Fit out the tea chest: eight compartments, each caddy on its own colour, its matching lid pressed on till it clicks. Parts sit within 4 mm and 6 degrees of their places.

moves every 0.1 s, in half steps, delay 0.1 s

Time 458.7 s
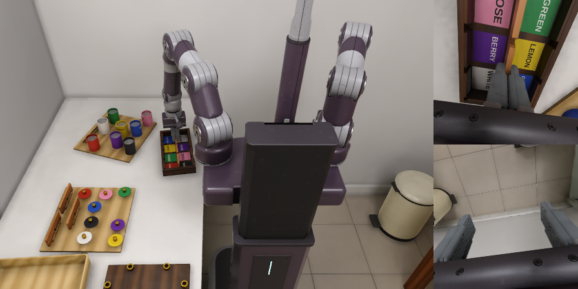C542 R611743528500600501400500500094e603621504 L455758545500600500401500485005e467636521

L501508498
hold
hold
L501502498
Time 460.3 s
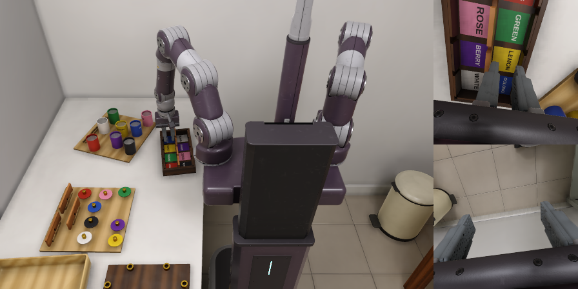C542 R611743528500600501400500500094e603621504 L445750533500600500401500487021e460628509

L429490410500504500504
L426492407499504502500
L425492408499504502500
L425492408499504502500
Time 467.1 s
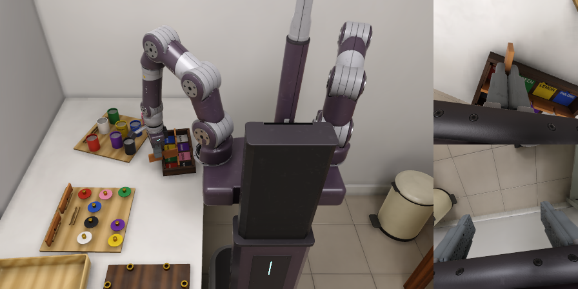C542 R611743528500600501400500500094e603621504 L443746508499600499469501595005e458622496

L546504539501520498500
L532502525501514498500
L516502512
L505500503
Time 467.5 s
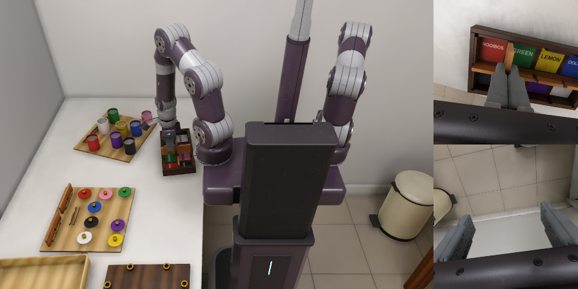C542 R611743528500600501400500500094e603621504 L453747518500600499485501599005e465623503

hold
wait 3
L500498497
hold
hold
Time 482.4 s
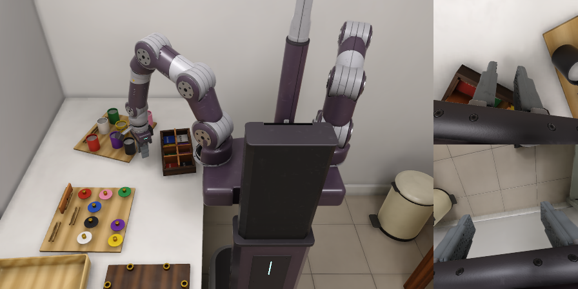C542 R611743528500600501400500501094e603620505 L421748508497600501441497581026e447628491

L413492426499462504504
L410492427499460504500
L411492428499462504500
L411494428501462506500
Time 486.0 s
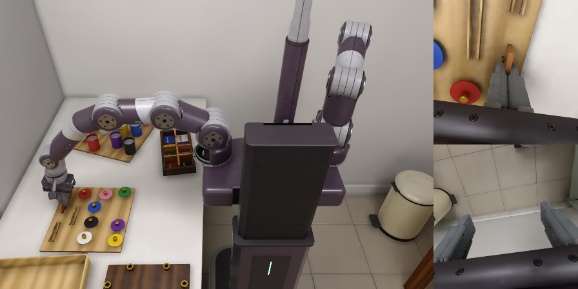C542 R611743528500600501400500500094e603620505 L359758460490599500401490502005e420658462

L530442526498520499500
L548446546497528498500
L565462563498532496500
L579478575498534496500
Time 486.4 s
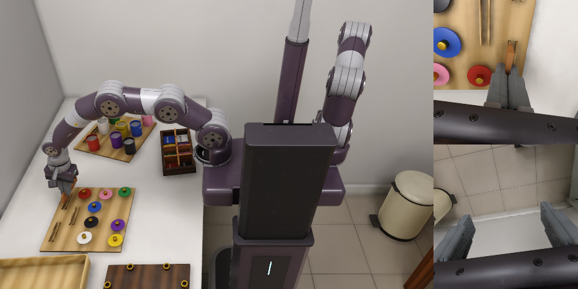C542 R611743528500600501400500500094e603620505 L366748467490599500402490518005e426644467

L582490578498534496500
L584496579498536496500
L582496578498536496500
L583496580498536496500
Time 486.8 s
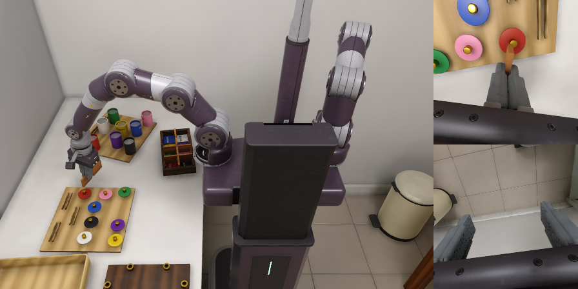C542 R611743528500600501400500500094e603620505 L383746483491600500410492542005e434635477

L582496578499534494500
L582498578499534494500
L582498578498534496500
L581496579500536497500
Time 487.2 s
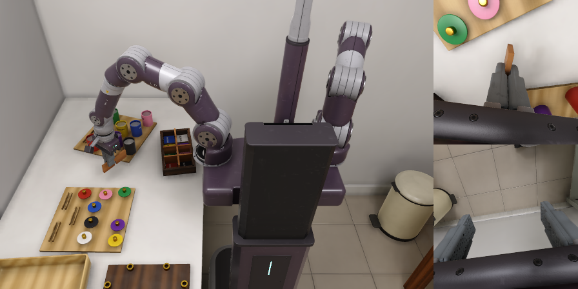C542 R611743528500600501400500500094e603620505 L398746498494600500421495561005e439632484

L582496578501536496500
L584498579501536496500
L582500578501534496500
L581500576501534496500
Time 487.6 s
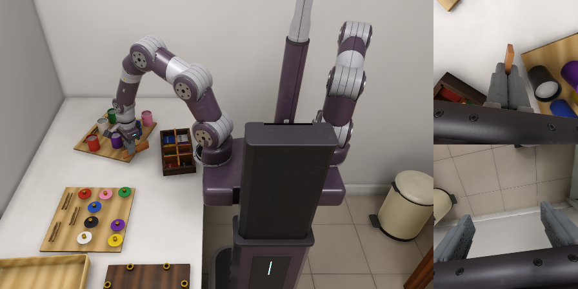C542 R611743528500600501400500500094e603620505 L417745516495600500442498581005e450628497

L582502578501536496500
L581504576501536496500
L581506576501534496500
L576506573501532496500
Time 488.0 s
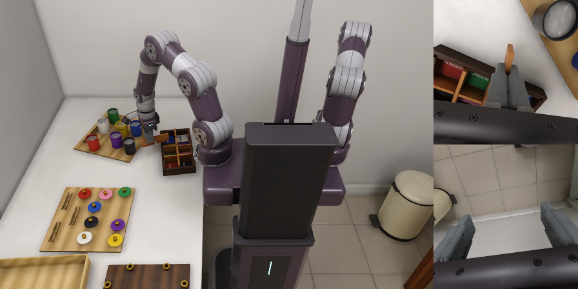C542 R611743528500600501400500500094e603620505 L434746533498600500464500593005e460629508

L569504566501530496500
L553504550501524498500
L536504533501516498500
L521500519501508498500
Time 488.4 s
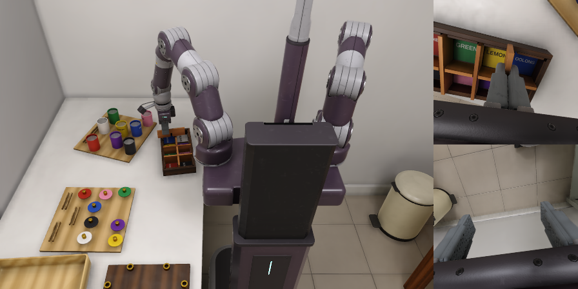C542 R611743528500600501400500500094e603620505 L447747545499600499483500599005e466631515

L509498509501504498500
hold
L501500498
hold
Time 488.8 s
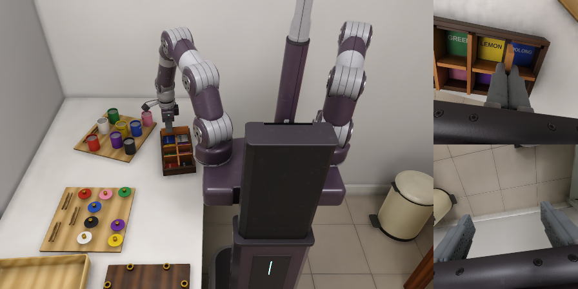C542 R611743528500600501400500500094e603620505 L449747547500600500486500599005e467631515

L501506498
L503520500
L504530498
L501530498
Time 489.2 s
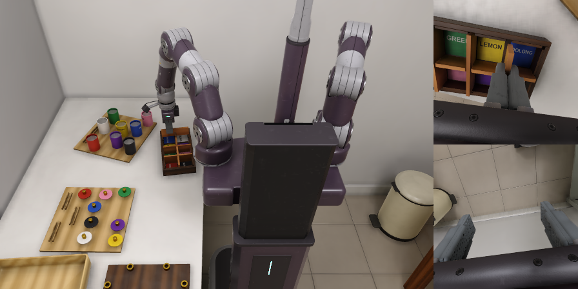C542 R611743528500600501400500500094e603620505 L449751547500600500486500599005e466634517

L501530498
L501530498
L501532498
L501526498
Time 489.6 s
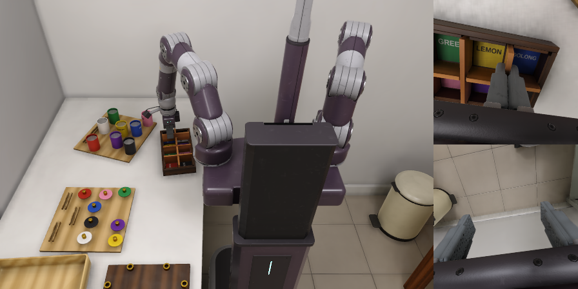C542 R611743528500600501400500500094e603620505 L450758547500600500486500599005e464639520

L501516498
L501506498
hold
hold
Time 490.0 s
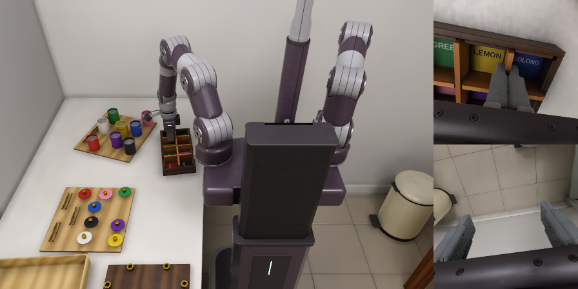C542 R611743528500600501400500500094e603620505 L450760547499600500486500599005e464640521

L501506498500500500512
hold
hold
L500496497
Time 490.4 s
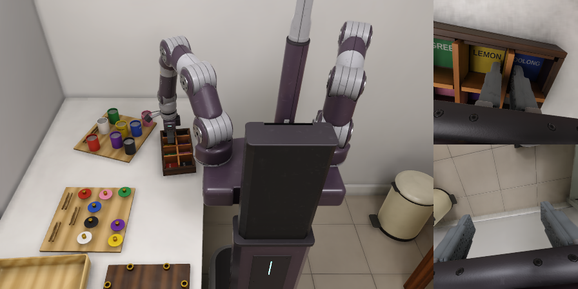C542 R611743528500600501400500500094e603620505 L450761547499600500486500599017e464641521

L501494496
L501482498
L498466499
L492446497500496500500
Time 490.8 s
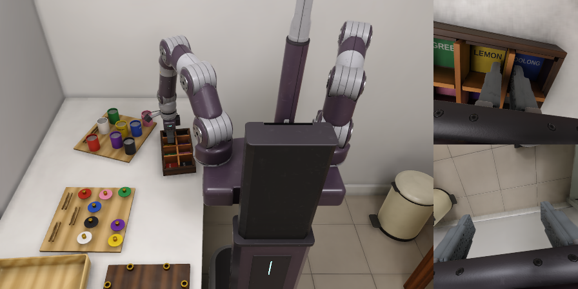C542 R611743528500600501400500500094e603620505 L450760547499600500486500599017e464640520

L483436490500490500500
L458434483500484500500
L435440474500478500500
L420446471500476500500
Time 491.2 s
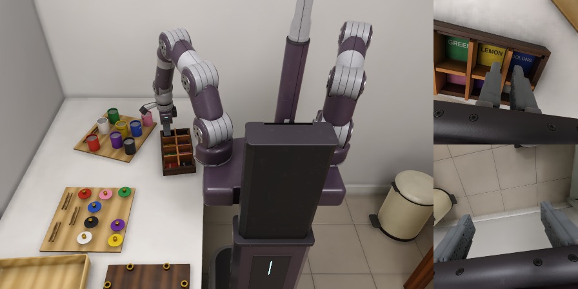C542 R611743528500600501400500500094e603620505 L443746545499600500477499597017e463629512

L414450469500476500500
L414456466498476499500
L417462466498476499500
L424468469499478502500
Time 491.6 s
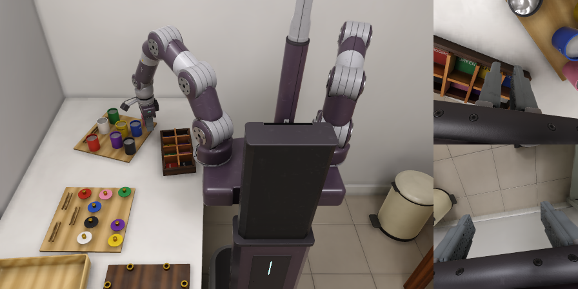C542 R611743528500600501400500500094e603620505 L425736538500600501460500592017e455626504

L438474476499484502500
L454482482499488502500
L470490486499492502500
L486494492
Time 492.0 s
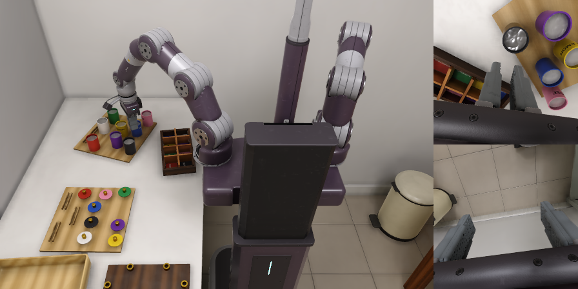C542 R611743528500600501400500500094e603620505 L413731534500600500450500587017e451627501

hold
hold
hold
hold
B501500500
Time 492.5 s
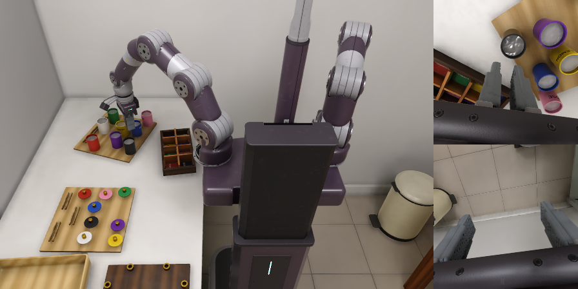C542 R611743528500600501400500500094e603620505 L412731534500600500449500586017e451627501

B509500500
B524500500
B539500500
B548500500
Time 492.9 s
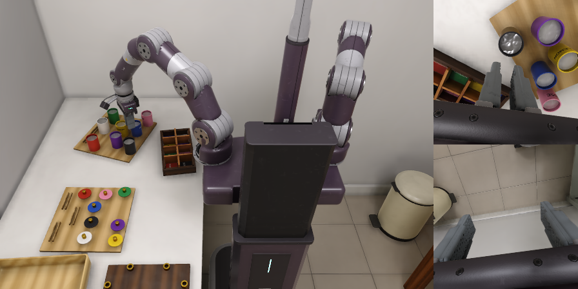C542 R611742533500600501400500500094e603620514 L412730538500600501449499586017e451627510

L501502508 B551500499
B546500499
B536500500
B520500500
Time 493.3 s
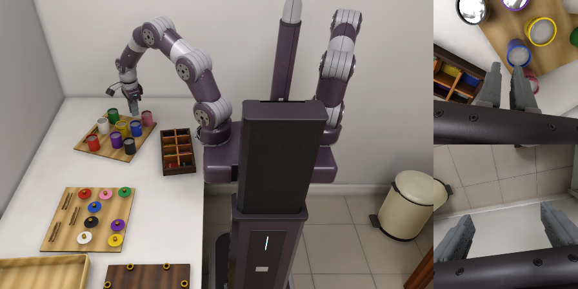C542 R611743556500600500400500501094e603620533 L412731562500600499449501586017e451627530

hold
hold
hold
hold
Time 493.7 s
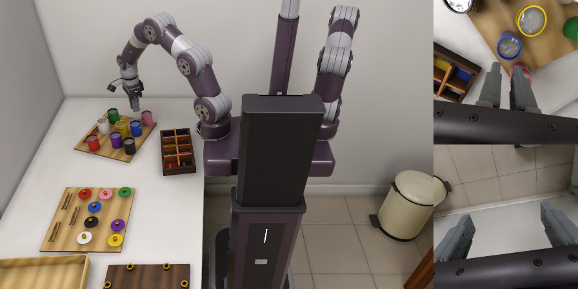C542 R611742557500600501400500501094e603620534 L412731563500600500449500586017e451626531

hold
hold
hold
hold
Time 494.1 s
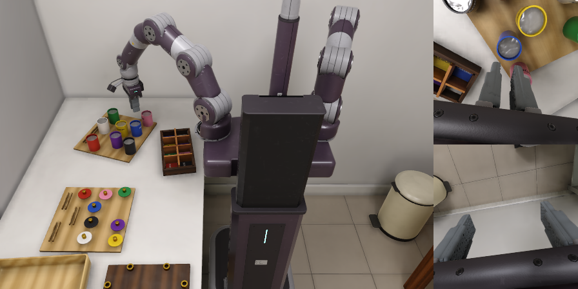C542 R611743559500600500400500501094e603620535 L412731564500600500449500586017e451627531

L488504496501498498507
L474514499502494497523
L458524497503490495500
L445530495506488495513
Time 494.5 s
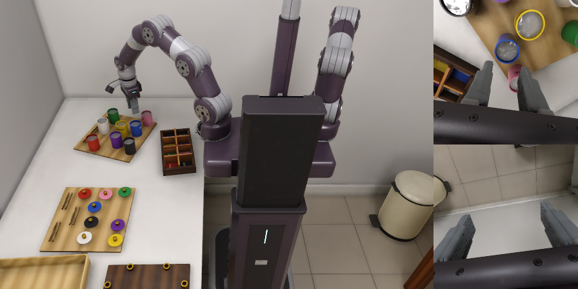C542 R611743558500600501400500501094e603620535 L409733564501600500448500585040e449629532

L441532493506488495500
L447528495505488493505
L461520497503490495500
L475514497503494500500
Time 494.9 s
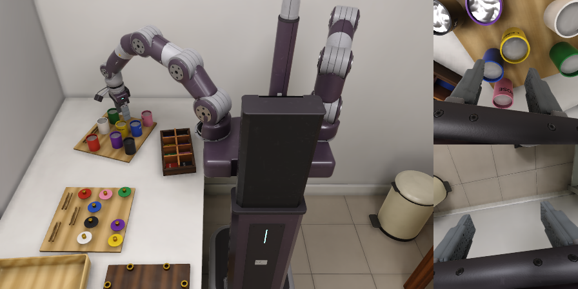C542 R611743558500600501400500501094e603620535 L396740563507600504440501580058e438641531

L490504498
L497498498502498501500
hold
hold
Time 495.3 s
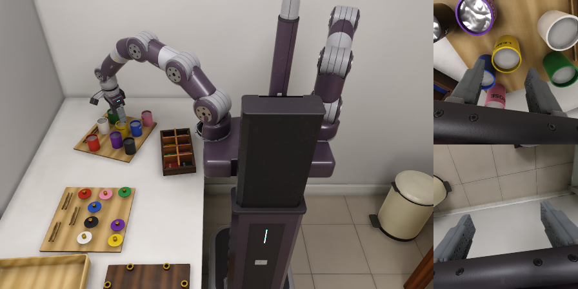C542 R611743558500600501400500501094e603620535 L394741563507600506438500578058e436642531

L503512500
L503528500
L503540500
L501546498
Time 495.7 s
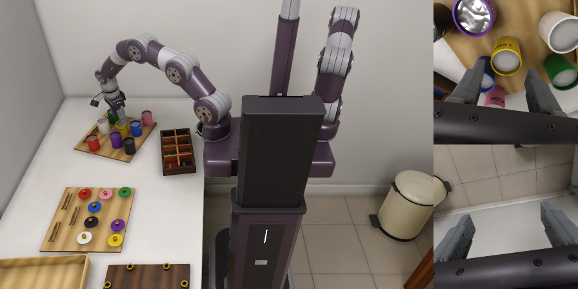C542 R611743558500600501400500501094e603620535 L394746563507600506438500578058e435646532

L501538498
L501526498
L501510498
hold
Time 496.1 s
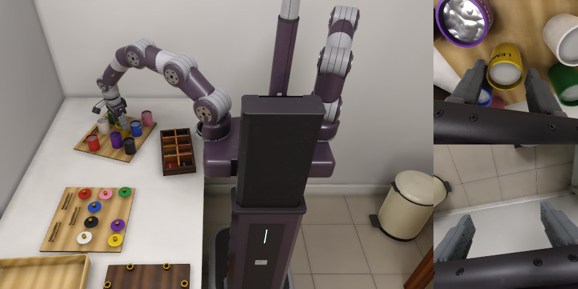C542 R611743558500600501400500501094e603620535 L394753563507600505438500578058e433650533

hold
L504498498500500500486
hold
hold
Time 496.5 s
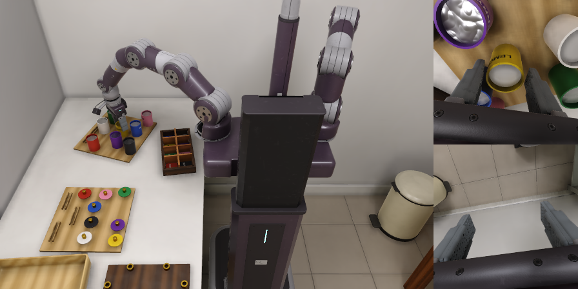C542 R611743558500600501400500501094e603620535 L394754563507600506438500578048e434650533

L501496498
L501494498
L501480498500500500495
L501460498
L501434498
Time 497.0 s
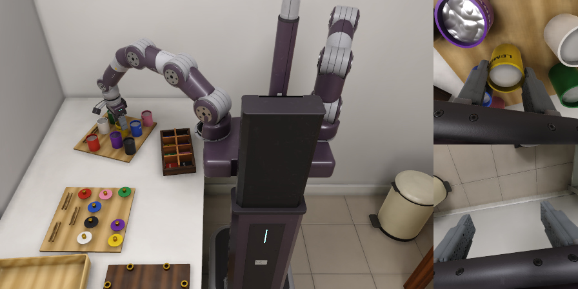C542 R611743558500600501400500501094e603620535 L394751563507600505438500578048e434647532

L502412497
L509398494
L522398489
L554424479
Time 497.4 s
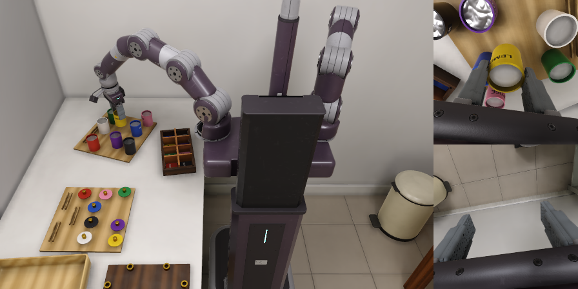C542 R611743558500600501400500501094e603620535 L395733563506600506438499578048e441634529

L583456466
L600488458
L604512456
L604524456
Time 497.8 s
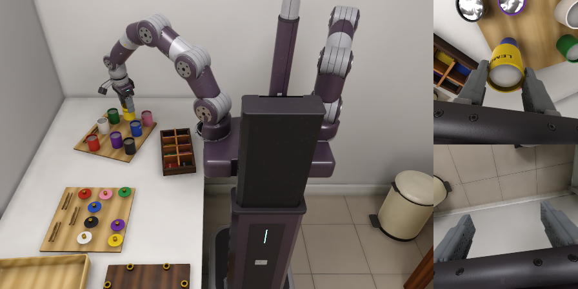C542 R611743558500600501400500501094e603620535 L412726556506600506438499578048e452622523

L603526455
L603524455
L603524455
L591518461
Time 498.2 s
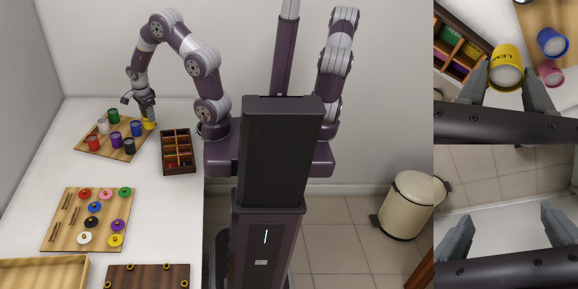C542 R611743558500600501400500501094e603620535 L431731548506600506438499578048e460618521

L576514468
L556510476
L536506484
L519502491
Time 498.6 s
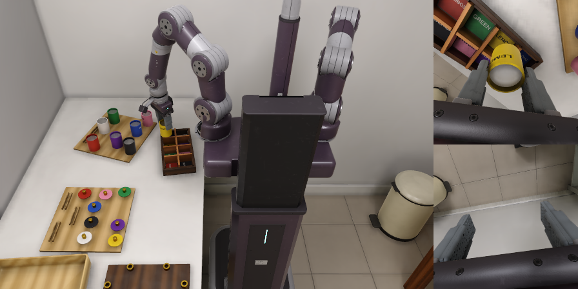C542 R611743558500600501400500501094e603620535 L448735540506600505438500578048e467615518

hold
hold
hold
hold
L498514499500502500500
